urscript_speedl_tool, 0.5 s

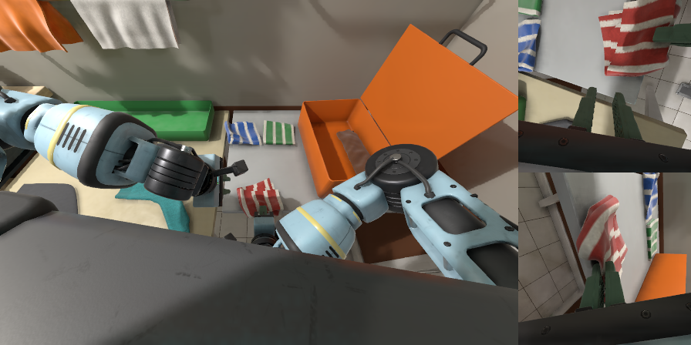R 12 497 182, -1 54 84, -1 -84 54, 4. L -92 418 228, 19 90 39, 2 39 -92, 23. Base. Head 9 57. Camera 1306, 0 84 54, 100 0 0

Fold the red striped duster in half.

speedl(in_tool([-0.007, 0.078, -0.004, 0.22, 0.00, 0.00]), a=5) # right
rq_move(247) # right
speedl(in_tool([0.000, 0.000, 0.000, 0.00, 0.00, 0.00]), a=5) # left
rq_move(201) # left
set_base([0.000, 0.000, 0.000])
set_head([0.00, 0.00])
